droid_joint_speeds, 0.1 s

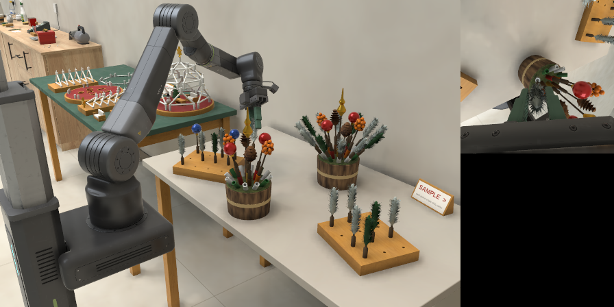R joints -22 52 63 -20 94 30, 597 70 229, -30 -48 -82, 1 -86 50, 25. Torso joints 467. Base. Camera -312 -1103 756, 52 76 -39, 82 -57 -3

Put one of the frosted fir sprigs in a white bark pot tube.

[0.02, 0.00, 0.24, -0.01, -0.23, 0.06, 0.78, 0.000, 0.000, 0.000, 0.00]
